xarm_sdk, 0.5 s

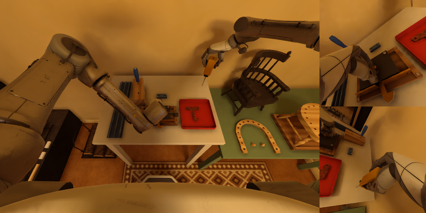R 739 -291 224, 4 -2 -100, 43 90 0, 36, tips 14 23 134, 25 75 136, 7 75 135, -11 75 131. L 518 6 57, 4 0 -100, -100 -8 -4, 0, tips 18 -41 122, 19 -63 124, 7 -48 68, -12 -47 60. Base. Head 0 55. Camera 131 -2 683, 57 0 -82, 0 -100 0
right.set_servo_cartesian([739.3, -291.0, 224.1, 180.0, 2.3, 154.4])
right.set_gripper_position(293)
right.move_thumb(14.1, 23.2, 133.8)
right.move_index(24.7, 74.9, 135.6)
right.move_middle(6.9, 75.3, 135.4)
right.move_ring(-11.0, 75.3, 131.2)
left.set_servo_cartesian([518.2, 6.4, 57.1, -177.6, 0.1, -85.7])
left.set_gripper_position(0)
left.move_thumb(18.1, -41.0, 122.4)
left.move_index(19.3, -62.9, 123.8)
left.move_middle(6.6, -48.4, 67.6)
left.move_ring(-11.6, -46.9, 60.2)
base.move(0.0, 0.0, 0.0)
head.move(0.0, 54.9)

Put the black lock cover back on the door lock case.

right.set_servo_cartesian([738.5, -291.1, 224.0, 180.0, 2.3, 154.4])
right.set_gripper_position(170)
right.move_thumb(23.1, 63.1, 118.8)
right.move_index(22.5, 51.9, 128.5)
right.move_middle(6.6, 62.4, 130.5)
right.move_ring(-11.0, 70.1, 130.0)
left.set_servo_cartesian([516.6, 5.5, 52.9, -177.5, 0.0, -85.7])
left.move_thumb(22.1, -67.6, 108.4)
left.move_index(24.1, -37.7, 107.7)
left.move_middle(6.6, -48.5, 68.0)
left.move_ring(-11.1, -46.3, 60.3)
base.move(0.0, -0.1, 0.0)
